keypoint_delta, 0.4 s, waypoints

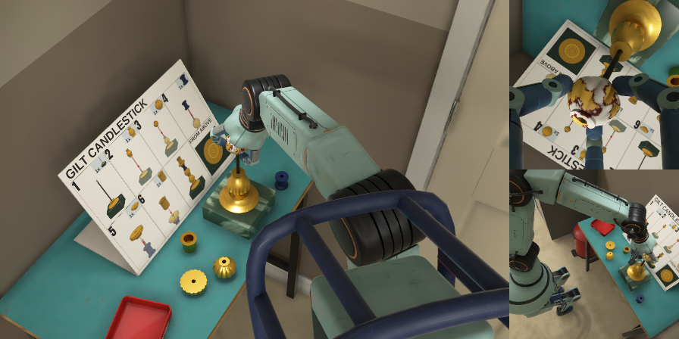R -37 901 842, -23 89 40, -54 23 -81, 45, tips 0 -31 146, 25 14 146, -27 16 146. Base. Camera 1144, 0 76 65, 100 0 0

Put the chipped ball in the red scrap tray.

R485444472493503488509496512t500512496i486493495m514491494 B500500500
